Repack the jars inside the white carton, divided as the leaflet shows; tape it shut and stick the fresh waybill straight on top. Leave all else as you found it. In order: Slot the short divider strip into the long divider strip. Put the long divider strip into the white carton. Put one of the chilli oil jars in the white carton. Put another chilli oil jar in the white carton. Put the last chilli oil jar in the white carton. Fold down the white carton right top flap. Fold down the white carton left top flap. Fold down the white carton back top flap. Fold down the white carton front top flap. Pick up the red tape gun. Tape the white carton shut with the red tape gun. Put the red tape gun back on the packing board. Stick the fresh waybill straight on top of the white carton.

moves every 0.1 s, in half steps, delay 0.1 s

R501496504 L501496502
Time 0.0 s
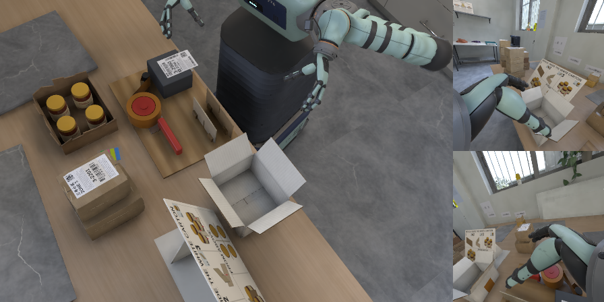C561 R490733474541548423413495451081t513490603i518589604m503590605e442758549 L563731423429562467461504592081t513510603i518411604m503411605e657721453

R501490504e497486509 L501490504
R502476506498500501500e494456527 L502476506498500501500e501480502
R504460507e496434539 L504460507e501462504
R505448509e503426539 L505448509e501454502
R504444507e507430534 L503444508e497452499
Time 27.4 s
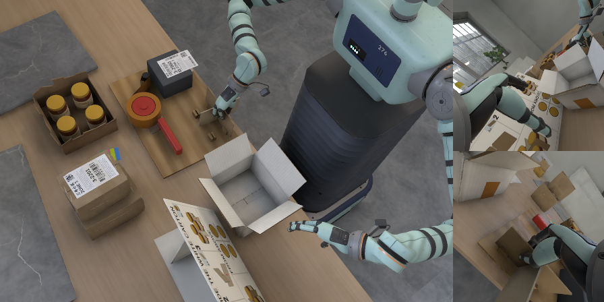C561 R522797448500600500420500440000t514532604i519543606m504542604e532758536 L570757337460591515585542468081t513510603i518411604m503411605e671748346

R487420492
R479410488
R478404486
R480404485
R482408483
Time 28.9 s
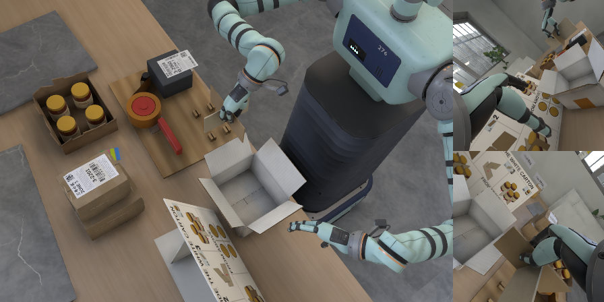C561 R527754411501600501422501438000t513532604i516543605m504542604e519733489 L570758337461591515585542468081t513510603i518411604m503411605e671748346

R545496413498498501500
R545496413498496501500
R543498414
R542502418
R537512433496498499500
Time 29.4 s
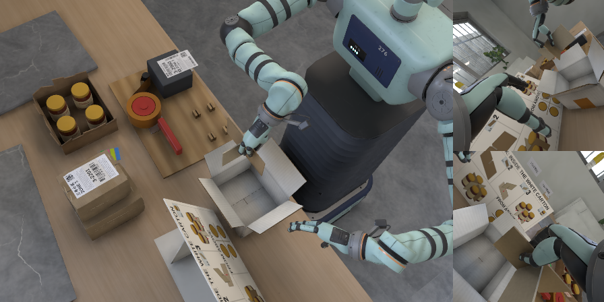C561 R537754388500600502423501436000t513532604i516543605m504542604e527730469 L570758337461591515585542468081t513510603i518411604m503411605e671748346

R526528451
R515548476t501518492
R504556494
R501536502
hold
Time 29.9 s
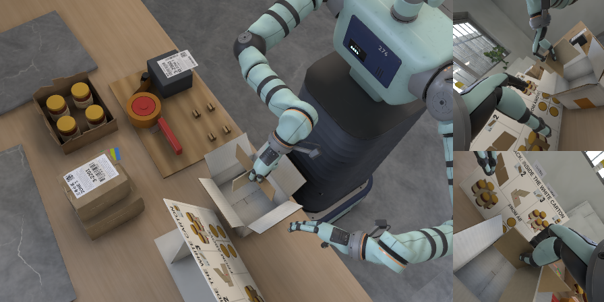C561 R543765376501600500423501436000t512533604i516543605m503543605e535735461 L570758337460591515585542468081t513510603i518411604m503411605e671748346

R501500504
hold
hold
hold
R499496504
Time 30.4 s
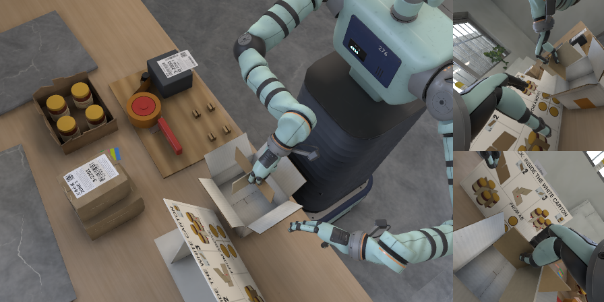C561 R543766376501600500424500436000t512533604i516543605m503543605e535736461 L570758337460591515585542468081t513510603i518411604m503411605e671748346

R497494505
hold
hold
hold
R501516504497502503500
R503536503494504506500
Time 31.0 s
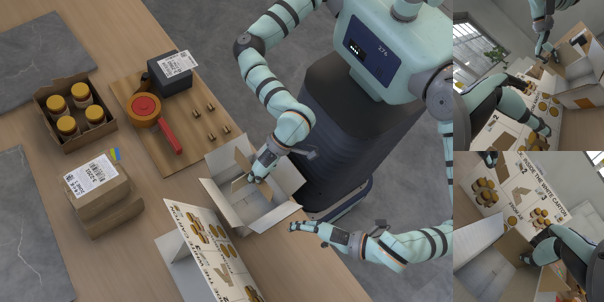C561 R543766376500600499423500436000t512533604i516542605m503543605e535736462 L570757337460591515585542468081t513510603i518411604m503411605e671748346

R503544503492504507500
R501544502491504505500
R501552502
R501560504498502501500
R501562504
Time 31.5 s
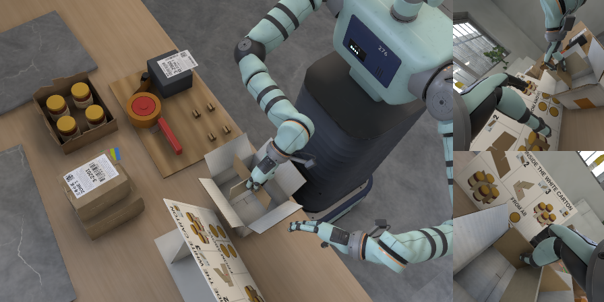C561 R543779376496600494422493438000t512533604i516542605m503543605e536743464 L570757337460591515585542468081t513510603i518411604m503411605e671748346

R501564504
R501562504
R501556502
R501544504
R501528504
